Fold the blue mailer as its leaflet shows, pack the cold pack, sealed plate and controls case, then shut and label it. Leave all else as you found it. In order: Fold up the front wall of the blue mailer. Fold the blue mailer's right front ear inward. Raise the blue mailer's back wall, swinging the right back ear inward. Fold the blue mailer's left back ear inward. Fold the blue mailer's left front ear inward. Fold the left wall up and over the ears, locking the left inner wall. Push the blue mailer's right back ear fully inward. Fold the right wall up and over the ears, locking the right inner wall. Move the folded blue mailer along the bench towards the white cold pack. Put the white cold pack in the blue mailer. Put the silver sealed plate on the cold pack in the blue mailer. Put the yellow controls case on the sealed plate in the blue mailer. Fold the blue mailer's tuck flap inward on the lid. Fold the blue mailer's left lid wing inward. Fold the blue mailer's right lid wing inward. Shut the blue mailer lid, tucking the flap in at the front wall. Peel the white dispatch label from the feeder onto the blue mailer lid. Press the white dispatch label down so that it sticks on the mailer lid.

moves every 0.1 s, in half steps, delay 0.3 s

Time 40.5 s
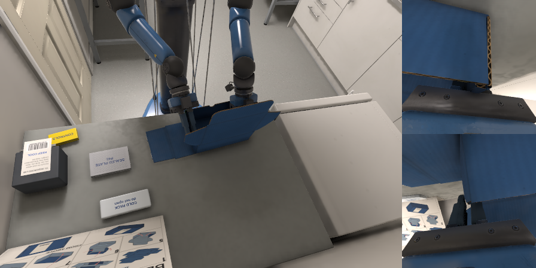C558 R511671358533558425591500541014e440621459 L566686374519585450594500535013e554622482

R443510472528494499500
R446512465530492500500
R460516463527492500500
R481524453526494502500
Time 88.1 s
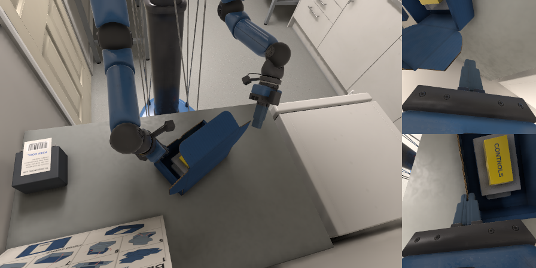C558 R491675337534588533569500428002e451614395 L565653350488573432586541529000e545622463

L446502545492498501500
L438504533487494500500
L427504510484488495500
L423504489483484490500
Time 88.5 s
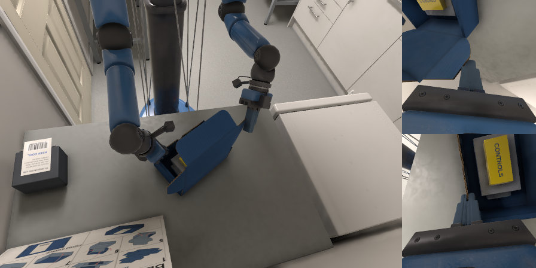C558 R491675337534588533569500427002e451614395 L557654350490573433586540530000e544622467

L430504470482480484500
L444502455480476480500
L462498441481478476500
L479496434484480475500
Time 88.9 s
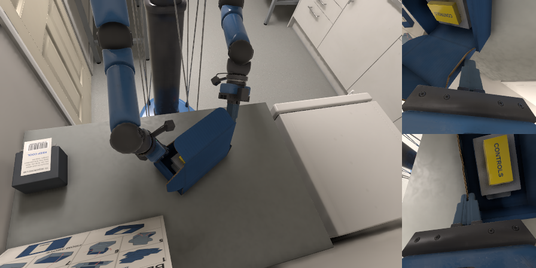C558 R491675338534588533570500428002e451614395 L540655352501564424586539534000e546621476

L497496438487482480500
L512498444491488486500
L527498450496494492500
L534500461
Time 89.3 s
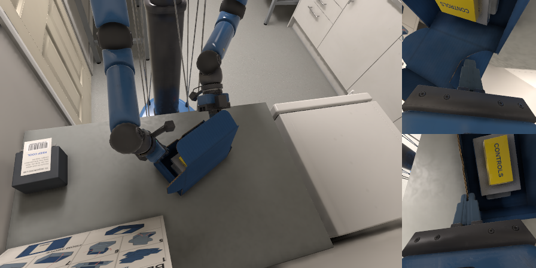C558 R491675337534588532568500427002e451614395 L533655339525551418585529544000e544622461

L530500473
L520500483
L510498493
hold
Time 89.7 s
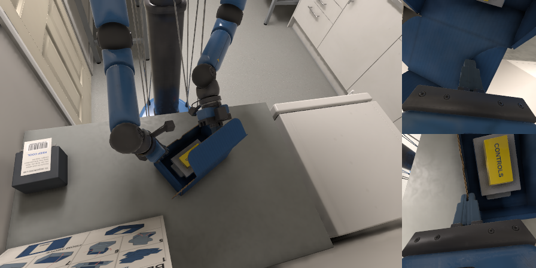C558 R491675337535588532568500427002e451614395 L538655329531548418585526547000e542622454

hold
hold
L467504528509522494536
L433508555520544487500
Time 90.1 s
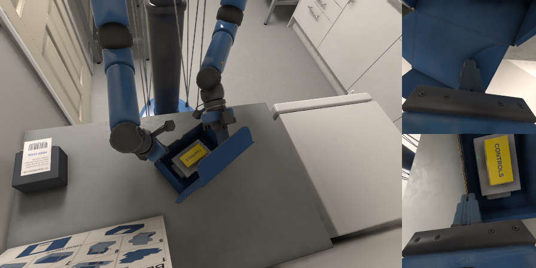C558 R491675337535588532568499427002e451614395 L540655328531548418585526546000e542622454

L427512567522554484500
L435512563522556484500
L452514557524556485500
R500498500500498500517 L468516549524556485500
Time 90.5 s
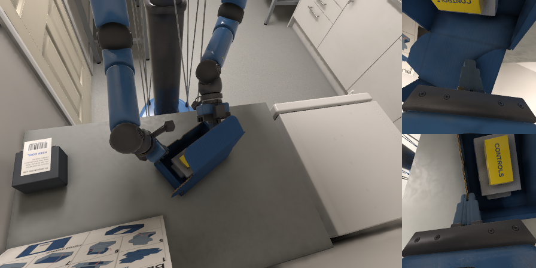C558 R491675337535588532568500427002e451614395 L531656335517554417594517530000e543622459

L481516546524558485500
R500492497 L488516543522556487500
R488462483498500499500 L492516544524556485500
R476432462498500496495 L494516545524556485500
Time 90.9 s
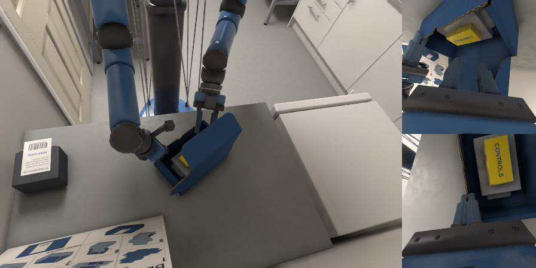C558 R491675337534588532569500428002e451614395 L522659347491567427599503490036e546622468

R473434432490496490500 L493516542524556485500
R479450409483492482500 L492520537521552486500
R485464394480490477500 L492528527517542488500
R490470387476488475500 L490536513514532491500
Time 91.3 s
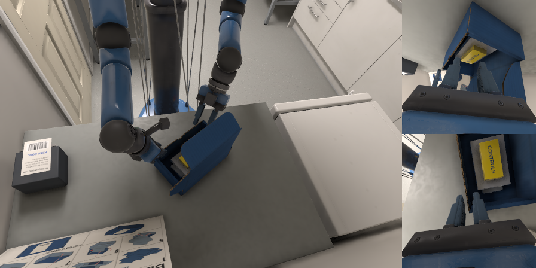C558 R488665332536588531569497428019e450613393 L520663357471580448587499451036e545622467

R498470386472486474500 L484544498509518494500
R512472391472486474500 L481548488502506497464
R529480412474488475500 L488532493
R545488434477490478500
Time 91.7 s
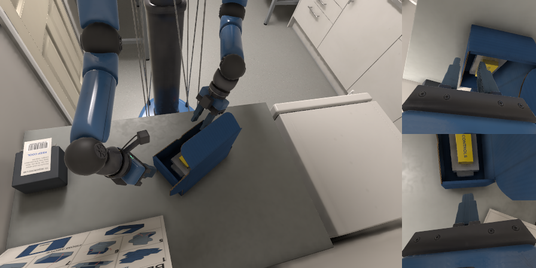C558 R485658308550584520572473436000e448604378 L518670361465588467569500428036e545622461

R551492449480492480500
R546494469485494486500
R539500492490496493500
R542502517494498495500
